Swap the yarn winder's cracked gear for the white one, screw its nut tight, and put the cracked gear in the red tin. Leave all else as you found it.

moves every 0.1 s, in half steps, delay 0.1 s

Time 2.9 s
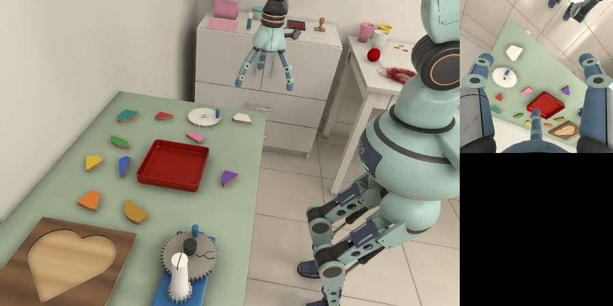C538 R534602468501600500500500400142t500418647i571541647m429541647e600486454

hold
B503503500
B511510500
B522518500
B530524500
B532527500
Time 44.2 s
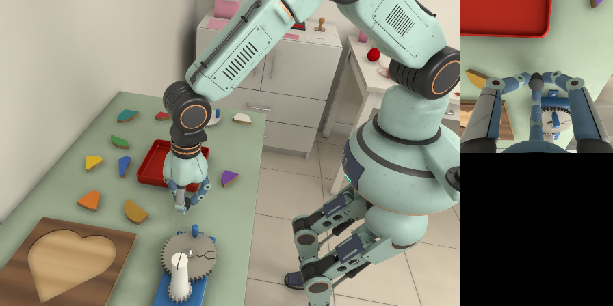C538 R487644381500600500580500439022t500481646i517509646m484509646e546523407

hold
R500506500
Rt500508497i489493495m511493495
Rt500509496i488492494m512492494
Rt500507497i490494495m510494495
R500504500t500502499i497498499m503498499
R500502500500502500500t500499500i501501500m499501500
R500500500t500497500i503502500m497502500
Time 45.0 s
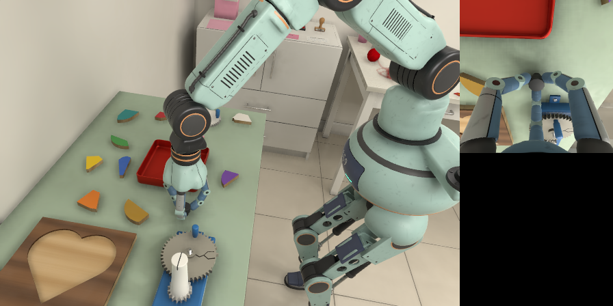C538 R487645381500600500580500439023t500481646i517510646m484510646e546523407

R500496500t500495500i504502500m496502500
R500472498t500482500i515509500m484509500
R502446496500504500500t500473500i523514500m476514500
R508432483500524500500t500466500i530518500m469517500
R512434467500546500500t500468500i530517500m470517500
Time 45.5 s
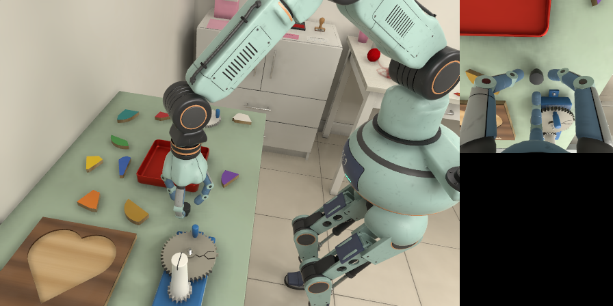C538 R487639381500600500578500438056t500463646i531518647m470518647e548519408

R514456455500562498500
R517478448498572498500
R519492444498576500500
R518496442500576500500
R515496433500572498500
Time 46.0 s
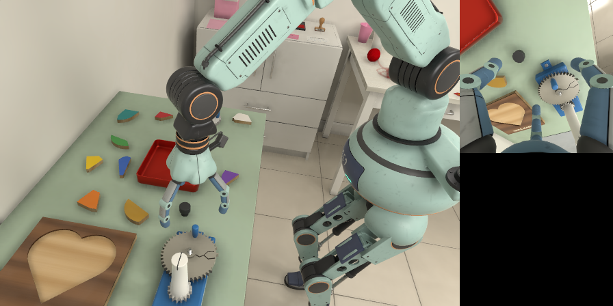C538 R492629367499600500523500403122t500431647i560534647m440534647e554515402

R510496423498562498500
R502498424498540500500
R496500435
R497500463500504500500
hold
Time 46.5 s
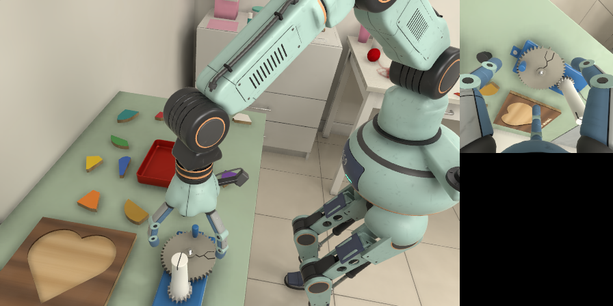C538 R493628349500600500485500401123t500431647i560535647m440535647e554521393

R500500500
hold
hold
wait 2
R500502500
hold
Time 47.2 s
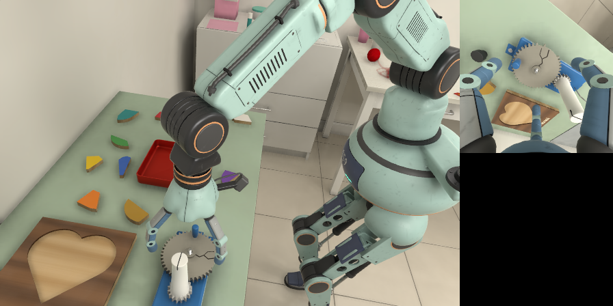C538 R493628348500600500484500401123t500431647i560535647m440535647e553522393

hold
hold
R500520502498504500500
R500542502498510500500
R500550500500510500500
R500548500500506500500
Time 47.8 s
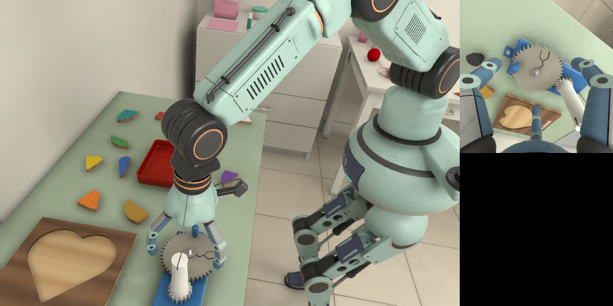C538 R493634348500600500480500402123t500431647i560535647m440535647e552525392

R500538500
R500526500
R500512500
hold
R500500500
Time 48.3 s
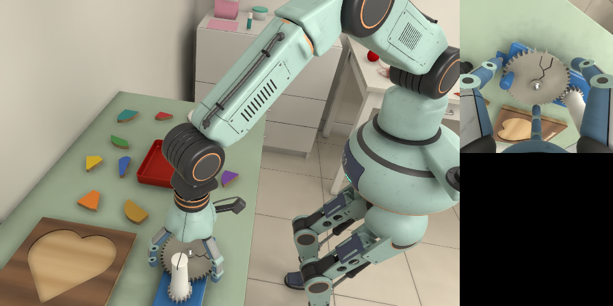C538 R493642348500600499478500402123t500431647i560535647m440535647e550529391

hold
Rt500509500i496498500m504498500
hold
Rt500506500i495498500m504498500
Rt500496500i495497500m504497500
Rm504497500
Ri500499500m501500500
Rt500503501i495498501m505498501
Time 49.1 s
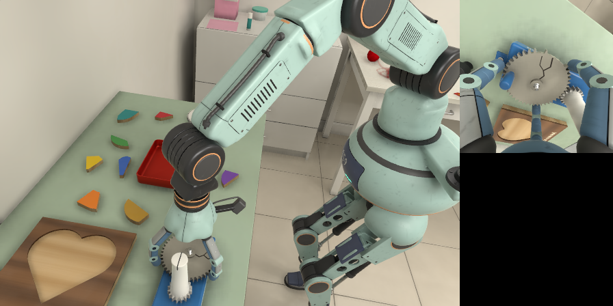C538 R493642348500600499478499402113t500434647i555531646m445531646e550529391

Rt500508501i490495501m510495501
Rt500511501i486493501m513493501
hold
Rm513494500
R500490500t500507500
R500480500
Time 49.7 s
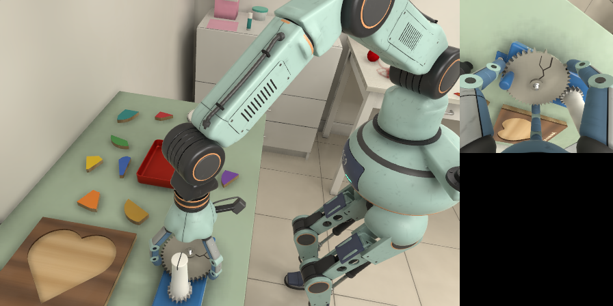C538 R493641348500600500478500402108t500437647i554530647m446530647e550528391

R500474500
R499472504
R503468521
R504466545502502500500
R498478574502504500500
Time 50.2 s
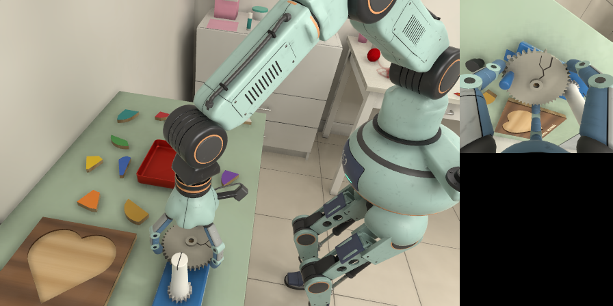C538 R493633353500600500478500403108t500437647i554530647m446530647e553521395

R492494594500504500500m513495501
R485500603500506500500
R478500604500510500500
R474500604500510500500
R473498601502510498500
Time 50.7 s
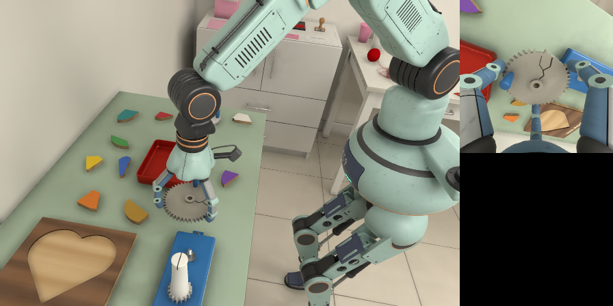C538 R489632381500600499471499404108t500437647i554530647m446530647e551514409

R471498603502510500500
R473500603502510500500
R473500603502510500500
R473500601500510500500i486495500m514496500
R476500590500508500500
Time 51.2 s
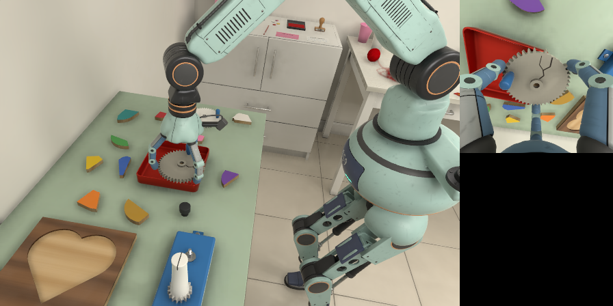C538 R482632409500600499462499408108t500437647i554530647m446530647e548514423

R480498574502508500500
R488498543
hold
hold
hold
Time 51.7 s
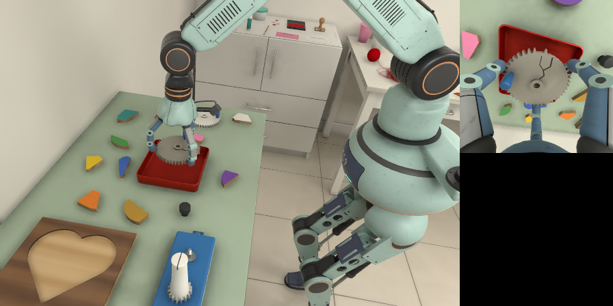C538 R479632420500600500459500409108t500437647i554530647m447531647e547515427

R499526492
R498550488500498500500
R499560490
R499554496i486496501
R500540500
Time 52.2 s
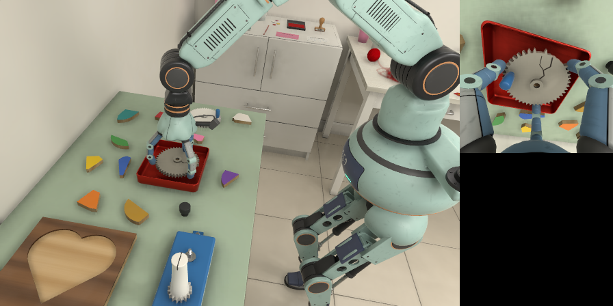C538 R479644418500600500459500409108t500437647i554530647m446531647e542522426

R500526500
R500512500
hold
hold
R500502500t500503500i493498500m507497500
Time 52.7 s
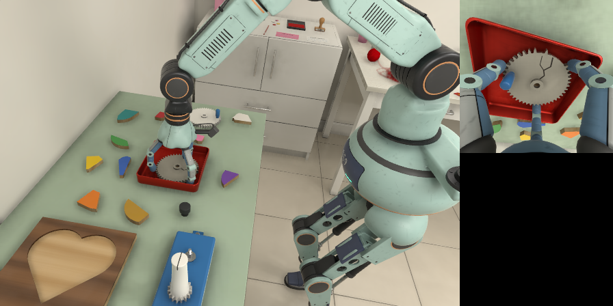C538 R479647418500600500459500409109t500438647i555531647m447531647e541524426

R500502500502502500500t500501500i500500501m500500501
R500500500t500498500i502501500m498501500
R500494500t500496500i504502500m497502500
R500468500t500491500i507504500m494504500
R501440504t500493500i505504500m494503500
R507428523500498500500
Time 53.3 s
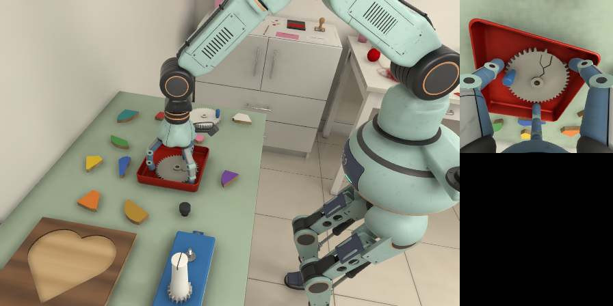C538 R478642418500600500459500409122t500431647i561534647m441534647e544520426

R512434548500496500500i500501500
R517460575500494500500
R518488593500492500500t500501500
R521500602500492500500
R523500604500492500500
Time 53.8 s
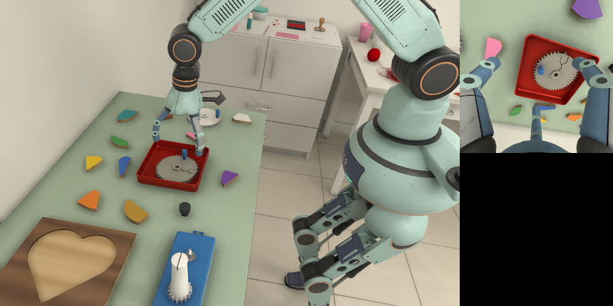C538 R483631436500600500464500407126t500429647i561536647m439535647e550511437

R521500602502492498500
R521500600502492498500
R521500600500492500500
R521500602500492500500
R521500600502492500500
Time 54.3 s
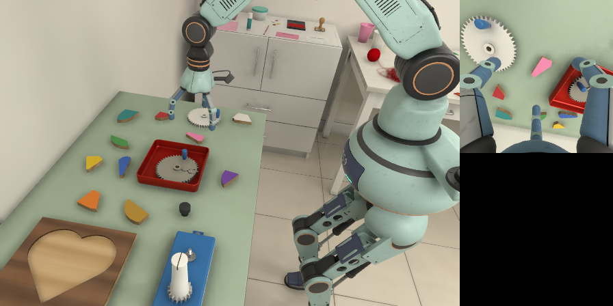C538 R489631464500600499471499404126t500429647i561536647m439535647e552510450

R522500598502492500500
R521500589502492500500
R515500573502494500500
R509500541
hold
